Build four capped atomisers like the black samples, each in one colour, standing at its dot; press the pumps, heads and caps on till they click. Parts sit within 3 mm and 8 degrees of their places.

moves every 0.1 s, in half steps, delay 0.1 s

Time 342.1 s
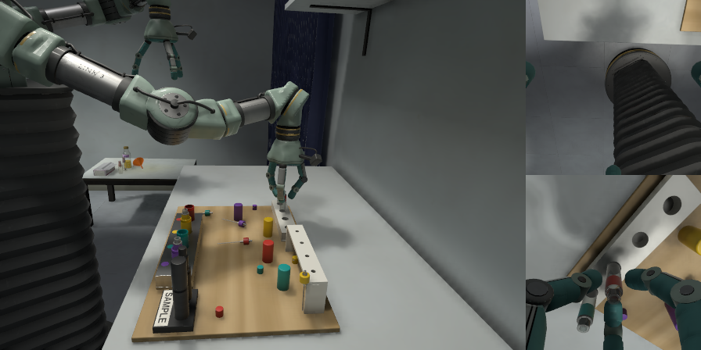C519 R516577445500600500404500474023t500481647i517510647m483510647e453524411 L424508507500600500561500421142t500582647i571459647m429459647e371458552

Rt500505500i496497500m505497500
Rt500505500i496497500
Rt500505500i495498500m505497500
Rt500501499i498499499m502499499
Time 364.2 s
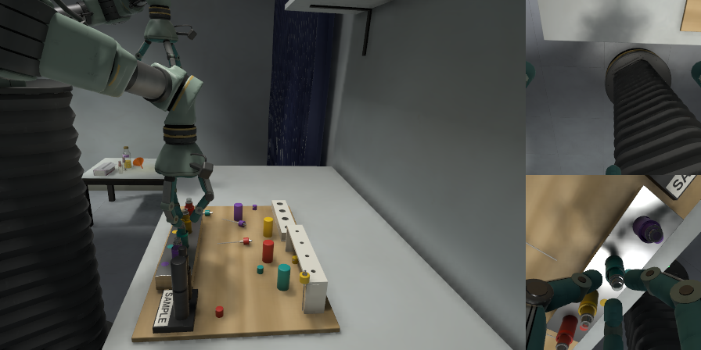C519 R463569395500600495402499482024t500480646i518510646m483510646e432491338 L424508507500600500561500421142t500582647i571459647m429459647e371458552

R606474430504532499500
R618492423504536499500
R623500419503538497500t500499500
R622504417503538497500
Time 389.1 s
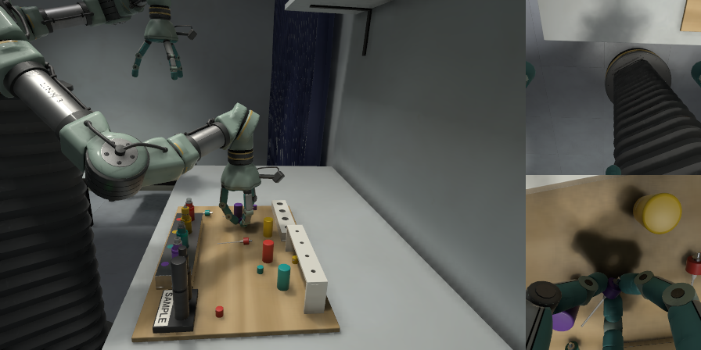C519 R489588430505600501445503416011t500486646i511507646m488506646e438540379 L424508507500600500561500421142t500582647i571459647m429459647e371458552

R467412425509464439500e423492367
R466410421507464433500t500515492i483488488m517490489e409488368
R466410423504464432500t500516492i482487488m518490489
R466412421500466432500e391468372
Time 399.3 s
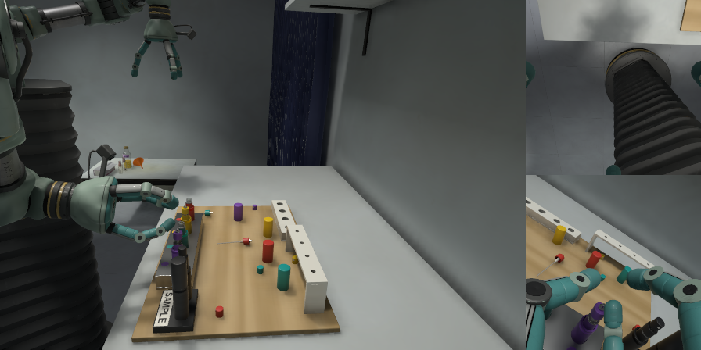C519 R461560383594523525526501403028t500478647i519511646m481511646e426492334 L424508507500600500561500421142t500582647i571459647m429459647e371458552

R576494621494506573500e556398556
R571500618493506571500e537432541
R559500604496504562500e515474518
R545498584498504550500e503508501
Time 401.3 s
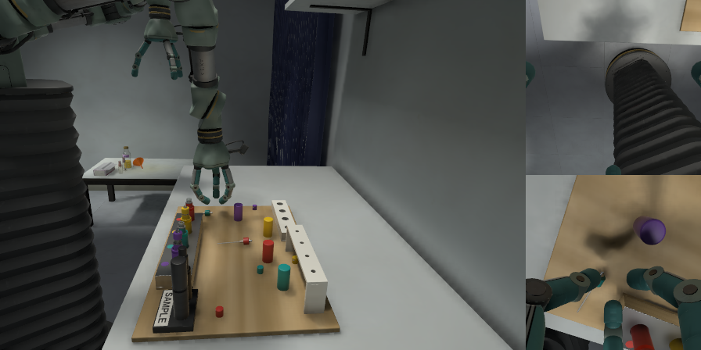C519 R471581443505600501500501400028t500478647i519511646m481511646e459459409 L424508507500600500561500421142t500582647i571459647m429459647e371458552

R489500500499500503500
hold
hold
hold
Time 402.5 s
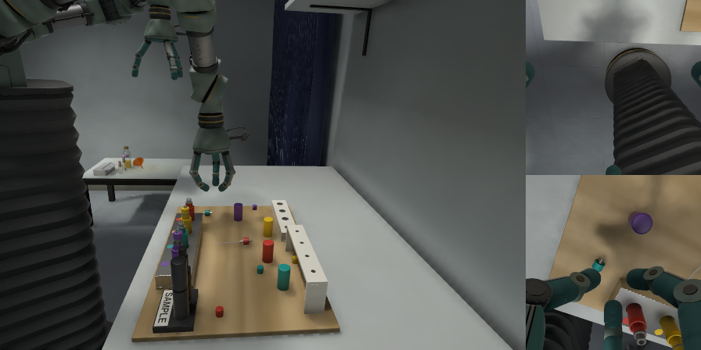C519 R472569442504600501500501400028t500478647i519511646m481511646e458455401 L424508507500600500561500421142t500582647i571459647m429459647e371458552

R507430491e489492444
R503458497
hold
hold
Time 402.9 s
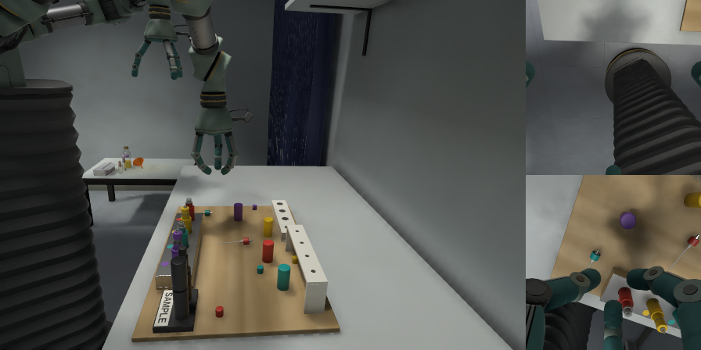C519 R473559440504600501500501400028t500478647i519511646m481511646e456452389 L424508507500600500561500421142t500582647i571459647m429459647e371458552

hold
R497496499
hold
hold
R499496496
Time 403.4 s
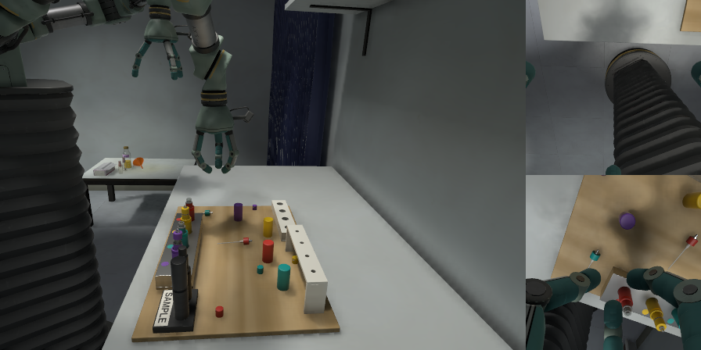C519 R473558440504600501500501400028t500478647i519511646m481511646e455452389 L424508507500600500561500421142t500582647i571459647m429459647e371458552

R505490492499504498500
R514484480499508496500
R524476467499512492500
R533468453498518490500
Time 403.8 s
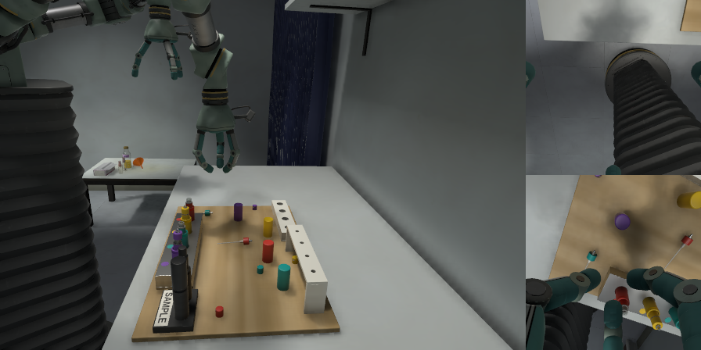C519 R475557438504600500498500400028t500478647i519511646m481511646e455452388 L424508507500600500561500421142t500582647i571459647m429459647e371458552

R541460439498524488500e483492451
R547454426496528489500e480492441
R550448412496534489500e474494433
R552446401495538487500e470494426
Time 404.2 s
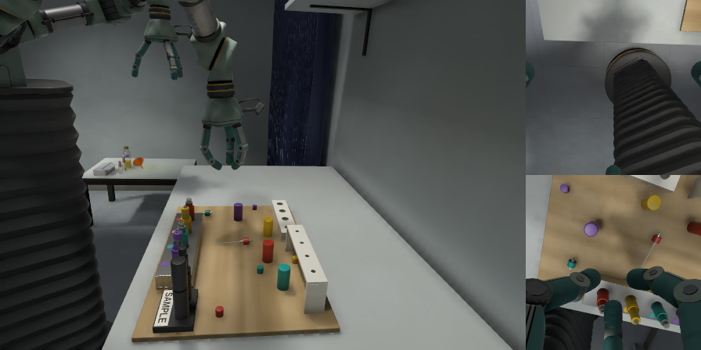C519 R482552429510599498486500401028t500478647i519511646m481511646e452450380 L424508507500600500561500421142t500582647i571459647m429459647e371458552

R548446390497542486500e464498417
R543448383498546488500e460506412
R535452378500548489500e457514409
R527462374502550493500e456528408
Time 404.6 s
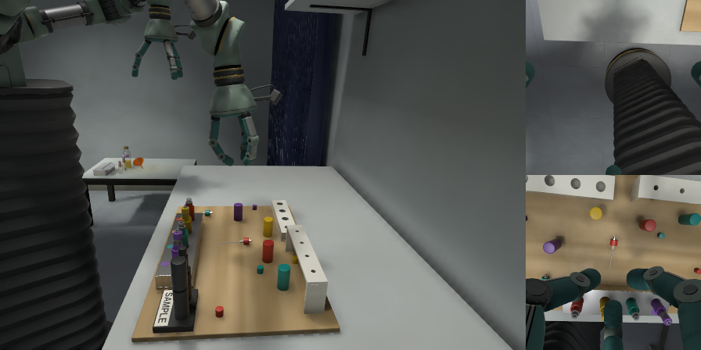C519 R490544412516599494464500407028t500478647i519511646m481511646e446449367 L424508507500600500561500421142t500582647i571459647m429459647e371458552

R517472376502550495500e454538408
R508484381503550497500e459554415
R499498391504550500500e462564423
R491512405505548502500e465576430
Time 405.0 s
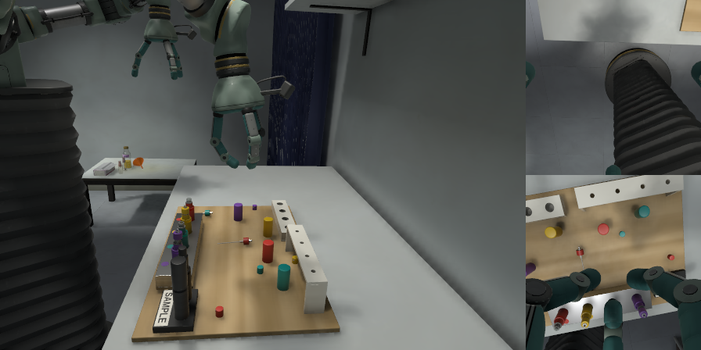C519 R493540393517598492441503419028t500478647i519511646m481511646e439455352 L424508507500600500561500421142t500582647i571459647m429459647e371458552

R485524422508544505500e471586440
R482534441509540507500e477596451
R481542462510536509500e487600466
R480548482511532511500e497608480
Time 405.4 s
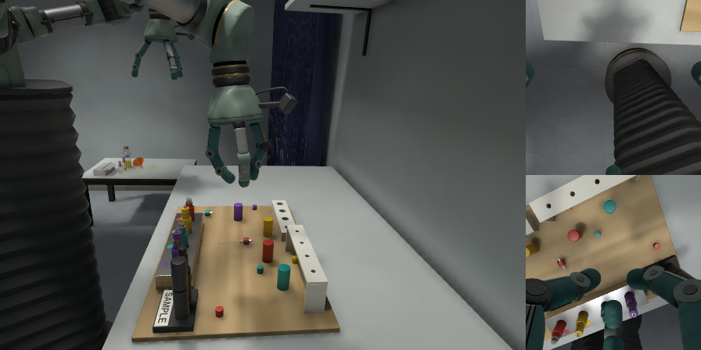C519 R492544381512599493424505436028t500478647i519511646m481511646e433467341 L424508507500600500561500421142t500582647i571459647m429459647e370458552

R482552503509526512500
R484550521509520512500e511620506
R489548538507514512500e518614519
R494542552506510510500
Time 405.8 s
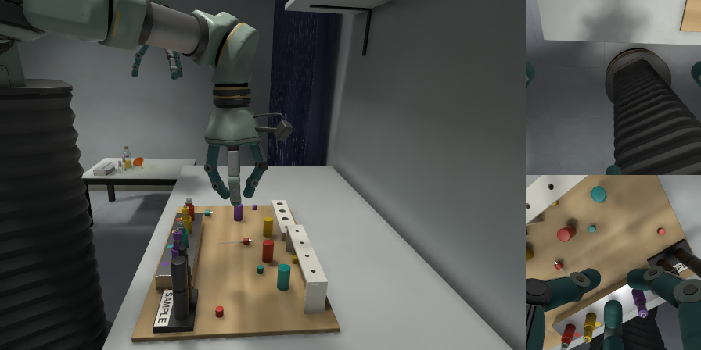C519 R490552382505600497415503447028t500478647i519511646m481511646e432482338 L424508507500600500561500421142t500582647i571459647m429459647e370458552

R498534563505506509500
R502526572505504507500e535590553
R506516577504500505500e537572557
R507510579e538560560
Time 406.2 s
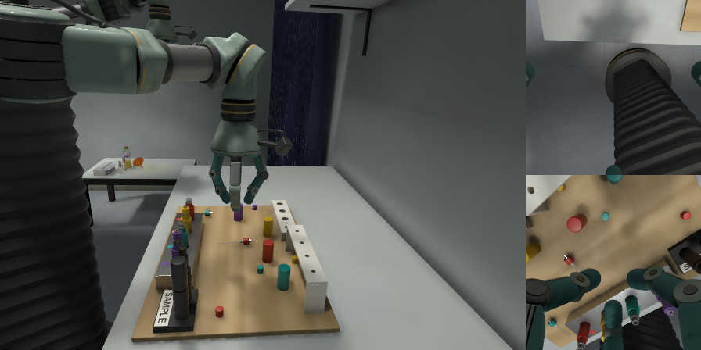C519 R490558391500600500413500451028t500478647i519511646m481511646e436497343 L424508507500600500561500421142t500582647i571459647m429459647e370458552

R510502576501496502500e539548562
R508496572500496500500e536540561
R510492565499496498500e535530559
R509490557499496498500
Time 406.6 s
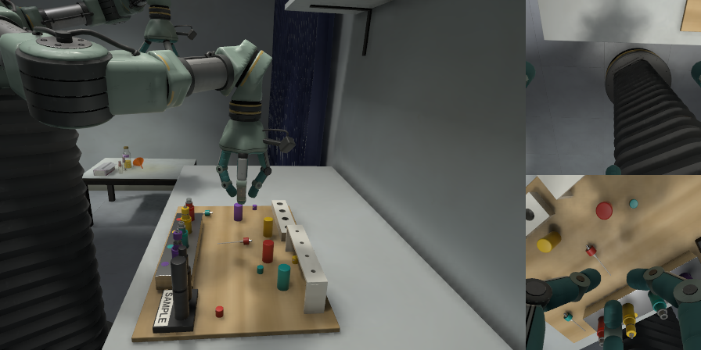C519 R491559402499600501414499449028t500478647i519511646m481511646e441505351 L424508507500600500561500421142t500582647i571459647m429459647e370458552

R508490548499496498500
R504490537499496498500
R502490527
R499492515499498498500
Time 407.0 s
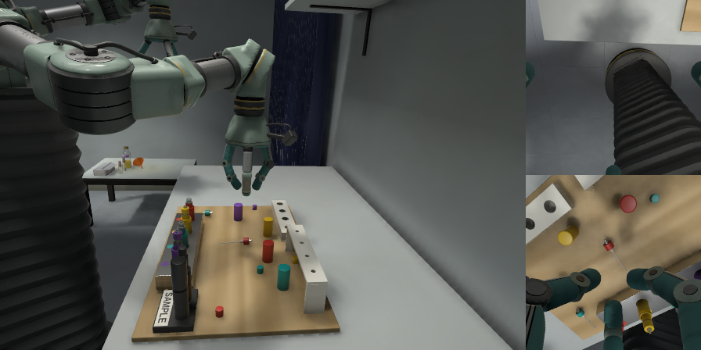C519 R493558410499600500415500447028t500478647i519511646m481511646e445508358 L424508507500600500561500421142t500582647i571459647m429459647e370458552

hold
hold
hold
R496508501501500497500
R496526500503500497500
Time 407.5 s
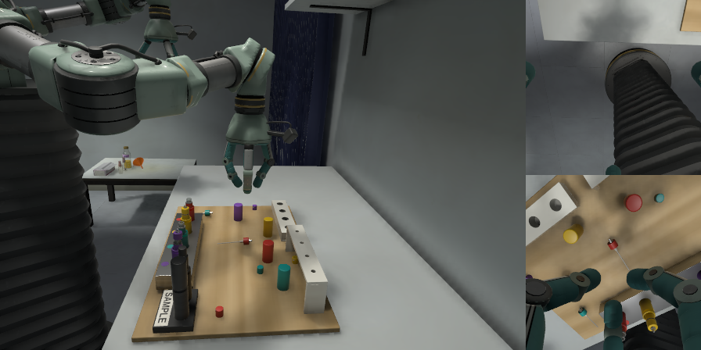C519 R493558411500600500415500447028t500478647i519511646m481511646e446508359 L424508507500600500561500421142t500582647i571459647m429459647e370458552

R494558500506500493500
R493586498509500490500
R492608497511500489500
R492614495510500488500
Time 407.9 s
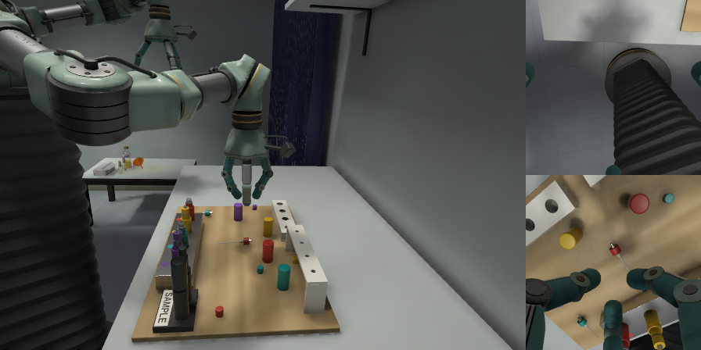C519 R493567411503600503415504447028t500478647i519511646m481511646e444511358 L424508507500600500561500421142t500582647i571459647m429459647e370458552

R492598497509500490500
R493572498507500491500
R496542500
R496518500
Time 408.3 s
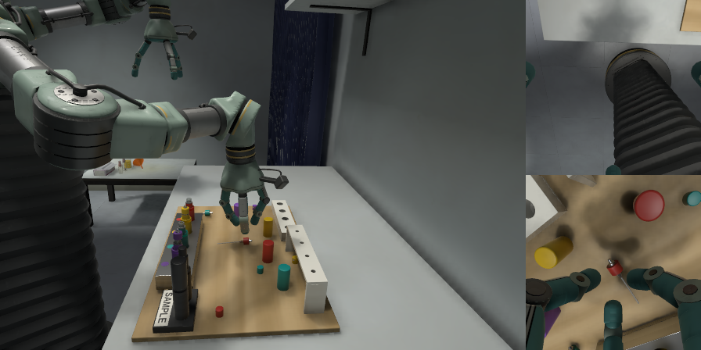C519 R493582411508599508416511447028t500478647i519511646m481511646e439519356 L424508507500600500561500421142t500582647i571459647m429459647e370458552

hold
hold
hold
R497504499
R497512499
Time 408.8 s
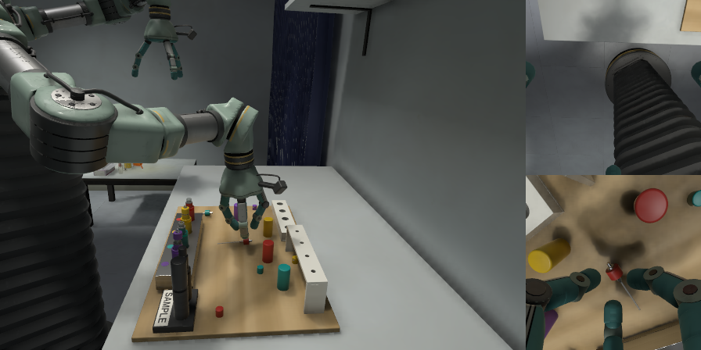C519 R493584411509599509416512447028t500478647i519511646m481511646e438520355 L424508507500600500561500421142t500582647i571459647m429459647e370458552

R498524501
R499534503501498502500
R499536503
R501530502
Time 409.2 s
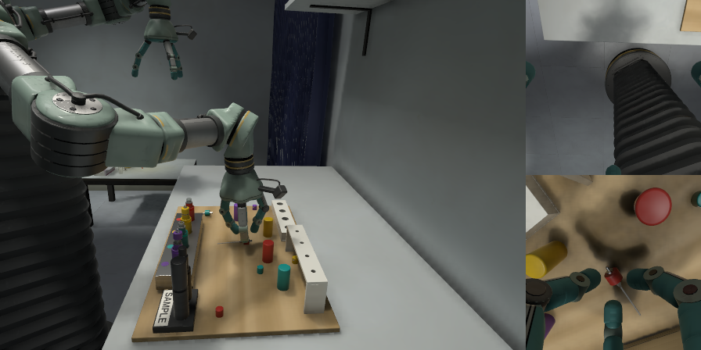C519 R493587411509599509416512447028t500478647i519511646m481511646e438522356 L424508507500600500561500421142t500582647i571459647m429459647e370458552

hold
hold
hold
hold
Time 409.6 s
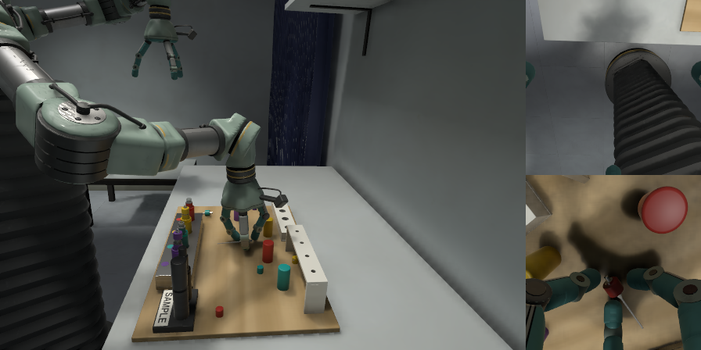C519 R493591411508599509416511447028t500478647i519511646m481511646e437524357 L424508507500600500561500421142t500582647i571459647m429459647e370458552

Rt500505500i498498501m503499501
Ri497498501m503498501
Rt500505500i496498500m504498500
Rt500505500i495497500m505497500
Rt500505500i495497500m505497500
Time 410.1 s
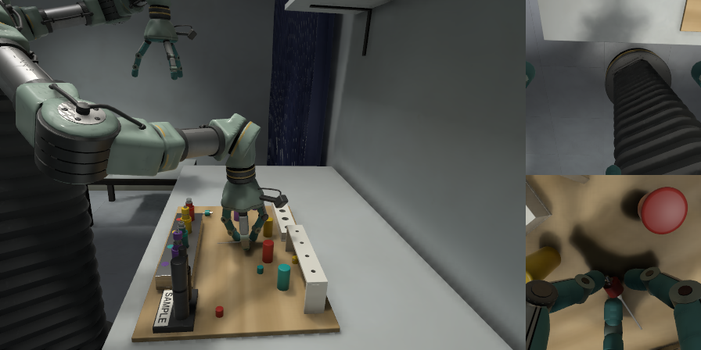C519 R493591411508599509416511447021t500483647i517510647m484509647e437524357 L424508507500600500561500421142t500582647i571459647m429459647e370458552

Rt500505500i495497500m505497500
Rt500502499i498499499m502499499
Rt500507496i491495495m509495495
Rt500513493i483490490m516491490
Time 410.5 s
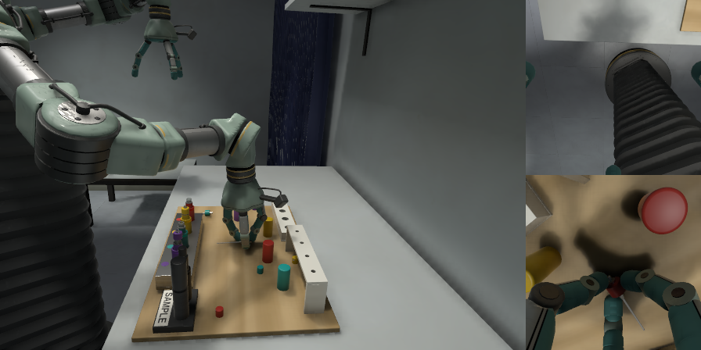C519 R493591411508599509416511447014t500486648i514508648m487508648e437524357 L424508507500600500561500421142t500582647i571459647m429459647e370458552

Rt500516491i479488486m520488486
R496494501499500498500
R494480502498502494500i481489487m518489488
R491460504497502486500
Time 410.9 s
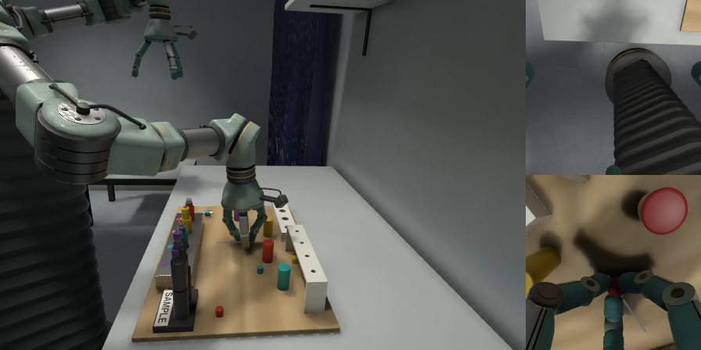C519 R493591411508599509416511447010t500487646i512507646m489507646e437524357 L424508507500600500561500421142t500582647i571459647m429459647e371458552

R483434511496506467500i482489488
R476412520495506446500
R468398529493508430500e483474461
R464394535493510421500
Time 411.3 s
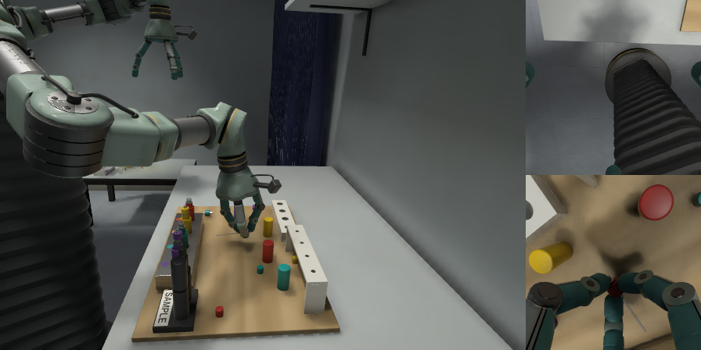C519 R492584412521598506417521448010t500487646i512507646m489507646e436520353 L424508507500600500561500421142t500582647i571459647m429459647e370458552

R461394538494510417500
R459398539495510414500
R448408537495508414500t500516491m517488489
R434418536497508413500
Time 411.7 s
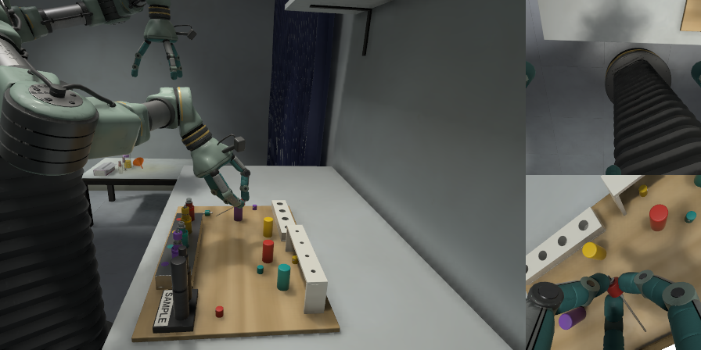C519 R488568417559580499430551450010t500487646i512507646m489507646e434519350 L424508507500600500561500421142t500582647i571459647m429459647e370458552

R413434531497508413500
R393446528499508413500
R374462524498508415500
R365474522499508419500
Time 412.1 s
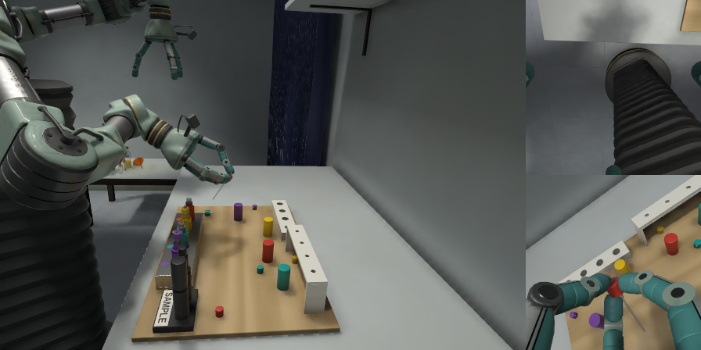C519 R479556422589546495458576450010t500487646i512507646m489507646e427535355 L424508507500600500561500421142t500582647i571459647m429459647e371458552

R379482519498506432500
R404490513499504447500
R439494508498502467500
hold
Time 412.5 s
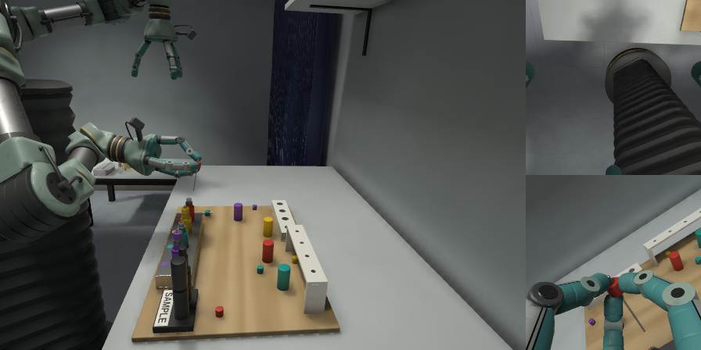C519 R461552425599510492487586451010t500487646i512507646m489507646e415550361 L424508507500600500561500421142t500582647i571459647m429459647e371458552

R486496503499500492500
hold
hold
hold
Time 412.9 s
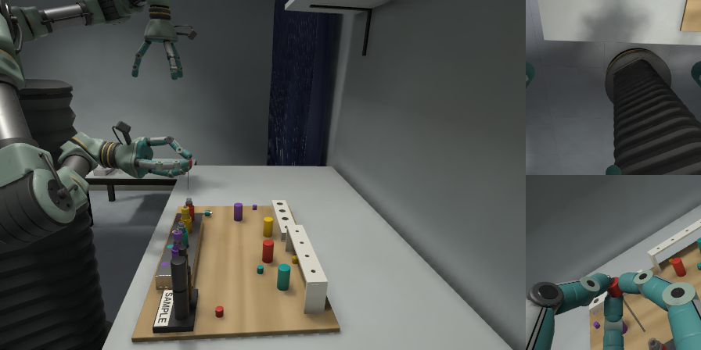C519 R457551425600502491494587450010t500487646i512507646m489507646e413552362 L424508507500600500561500421142t500582647i571459647m429459647e371458552

R496498501
R496502501499500498500m516487489
R496508500
R496512500499500496500
R496514500500500496500
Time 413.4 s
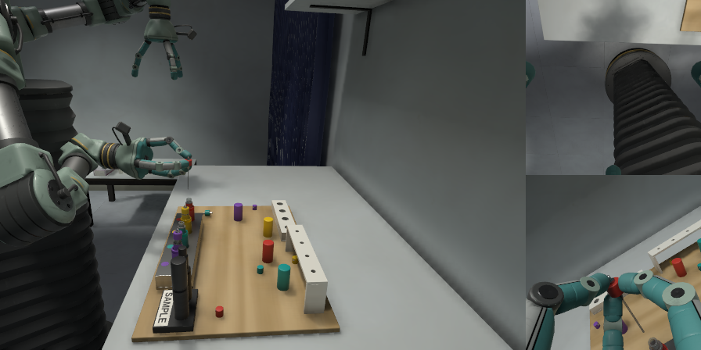C519 R457552426600502491494587450010t500487646i512507646m488506646e413552362 L424508507500600500561500421142t500582647i571459647m429459647e371458552

R496514501500500494500
R496514501
R494514502500500496500
R496514501i483488488m517488489
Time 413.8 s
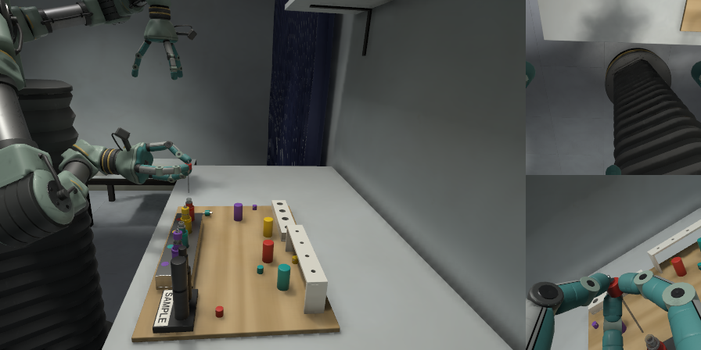C519 R457554425600499491497587450010t500487646i512507646m488506646e413552362 L424508507500600500561500421142t500582647i571459647m429459647e371458552

R496514501499500498500
R498512501
R496512500
R496512500
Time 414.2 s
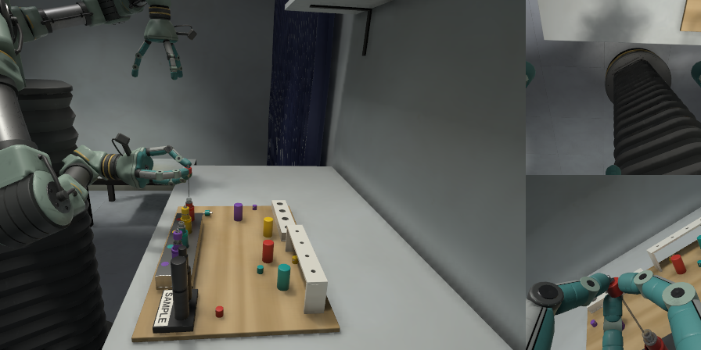C519 R457557426600498491498587450010t500487646i512507646m488506646e412553362 L424508507500600500561500421142t500582647i571459647m429459647e371458552

R496512500
R498512501
R498512501
R498512501
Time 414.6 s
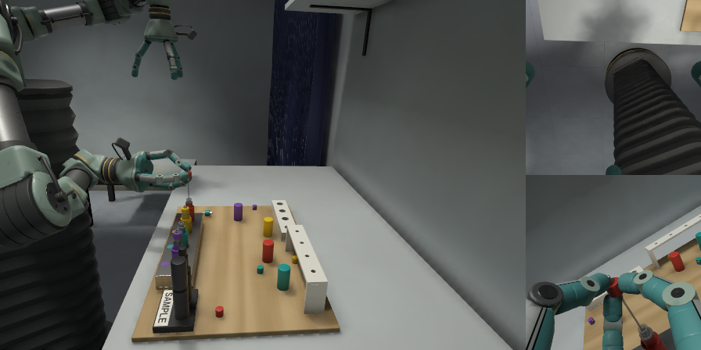C519 R457559426600498491498586450010t500487646i512507646m488506646e412553362 L424508507500600500561500421142t500582647i571459647m429459647e371458552

R496514501
R496514501
R496512500
R497512499
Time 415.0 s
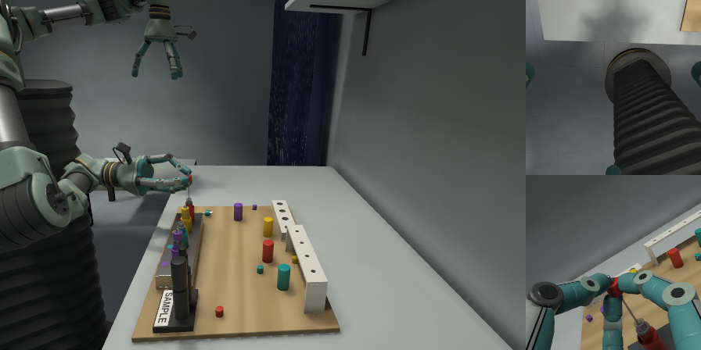C519 R457562426600498491497586450010t500487646i512507646m488506646e411554363 L424508507500600500561500421142t500582647i571459647m429459647e371458552

R497512499
R498512501i484488489
R498512501
R498512501
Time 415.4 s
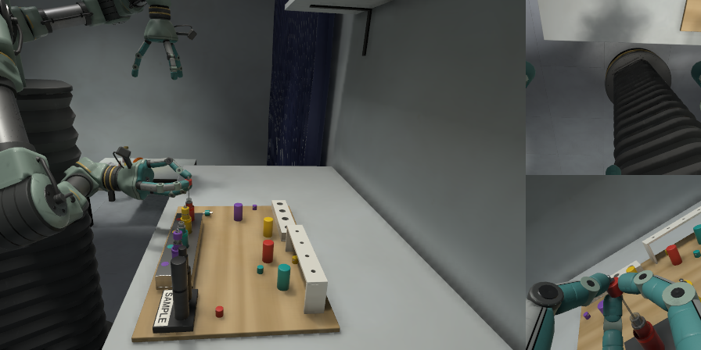C519 R457564426600498491498586450010t500487646i512507646m488506646e411554363 L424508507500600500561500421142t500582647i571459647m429459647e371458552

R498512501
R496512500
R496512500
R496512500
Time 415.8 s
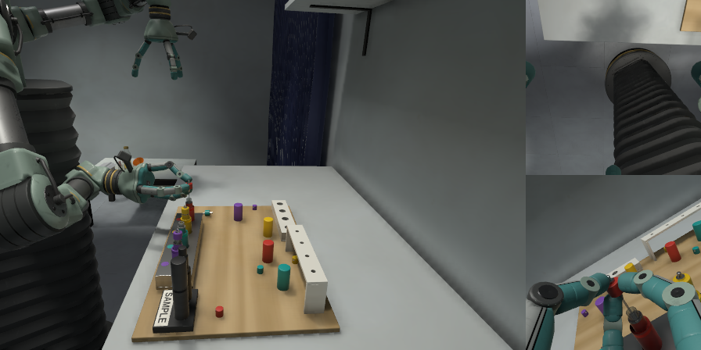C519 R457566426600498491498586450010t500487646i512506646m488506646e410554363 L424508507500600500561500421142t500582647i571459647m429459647e371458552

R498512501
R498508501
R498504501
hold
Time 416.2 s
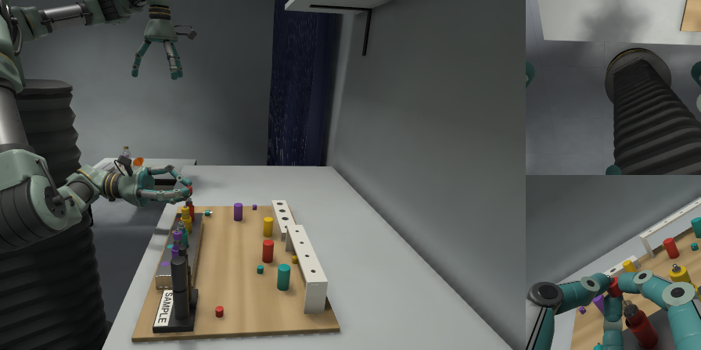C519 R457569426600498491498586450010t500487646i512506646m488506646e410555363 L424508507500600500561500421142t500582647i571459647m429459647e371458552

hold
hold
R497496503t500510495i490492494m510492494
R498496505t500502499i498499499m502499499
R496496506t500499500i501501500m499501500
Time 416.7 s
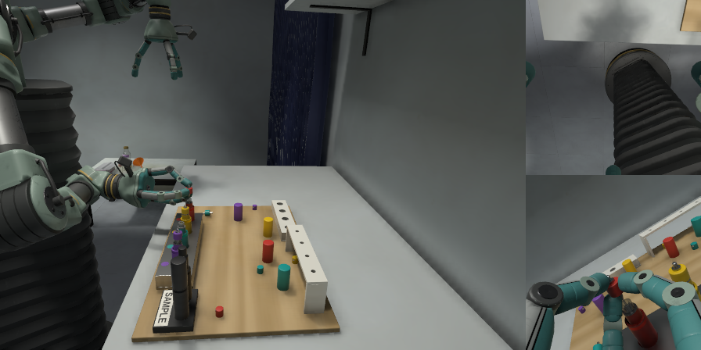C519 R457569426600498491497586450011t500487646i512506646m488506646e409555363 L424508507500600500561500421142t500582647i571459647m429459647e371458552

R492496507t500498500i502501500m498501500
R485496506t500497500i502501500m497501500
R478494504t500493500i505503500m495503500
R469488503m495503500
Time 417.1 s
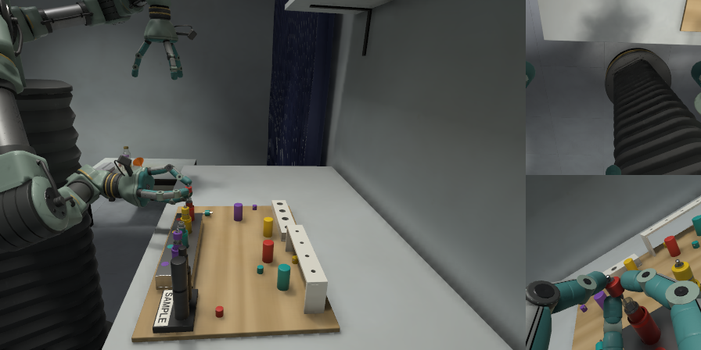C519 R456569427600498491497587450017t500484647i515508647m485508646e409556364 L424508507500600500561500421142t500582647i571459647m429459647e371458552

R465480503i503502500
R474478506496500506500
R491478510489500517500
R515480516479498534500
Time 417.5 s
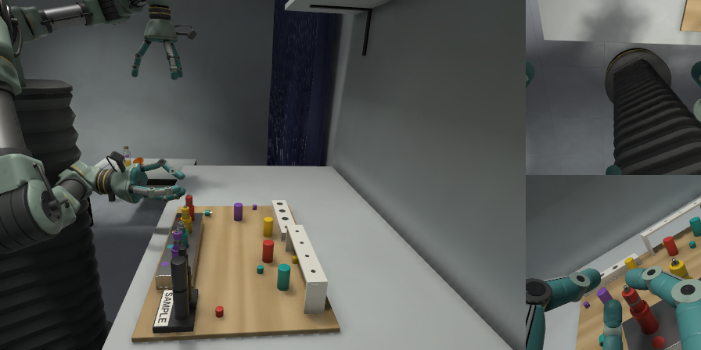C519 R452567427600499491496586449027t500478647i519510647m481510646e407557364 L424508507500600500561500421142t500582647i571459647m429459647e371458552

R532480522470496550500
R542484525463492561500e543488522
R543486529462488568500e544492530
R539492530461482571500
